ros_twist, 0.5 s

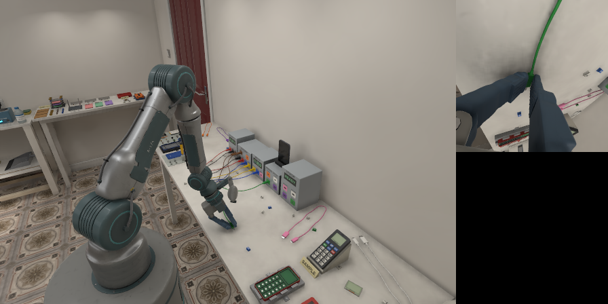R 445 113 14, 36 -29 -89, 91 -10 40, 9. Base. Camera 70 -600 776, 41 78 -47, 87 -49 -5

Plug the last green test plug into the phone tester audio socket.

twist: {linear: {x: 0.001, y: 0.001, z: 0.015}, angular: {x: 0.00, y: 0.00, z: 0.00}}
gripper: {position: 0.011}
cmd_vel: {linear: {x: 0.000, y: 0.000}, angular: {z: 0.000}}
